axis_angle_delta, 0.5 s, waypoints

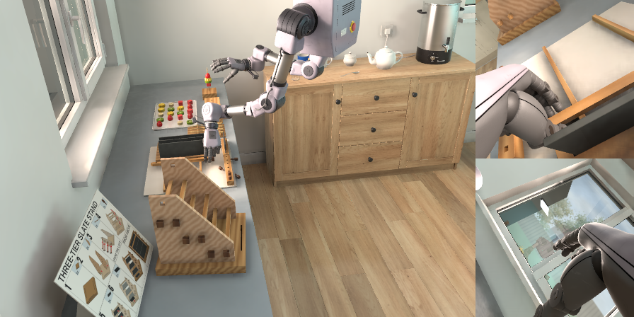R 597 -8 284, 64 57 -51, 2 66 75, 96, tips 15 -12 123, 26 105 124, 5 106 125, -16 106 122, -40 102 103. L 412 372 35, 15 4 -99, 65 -76 7, 18, tips 15 -30 124, 22 -63 125, 5 -63 125, -11 -40 66, -27 -38 60. Base. Camera -808 1762 1083, 52 -69 -50, -82 -57 -6

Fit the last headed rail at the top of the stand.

right thumb: 0.0 0.0 0.0; index: 0.0 0.0 0.0; ring: 0.0 0.0 0.0
left position: 0.0 0.0 0.0; gripper: 0.0; thumb: 0.0 -0.6 0.0; index: 0.0 0.5 0.0; middle: 0.0 0.5 0.0; ring: 0.0 0.0 0.0; little: 0.0 0.0 0.0
base: 0.0 0.0 0.0
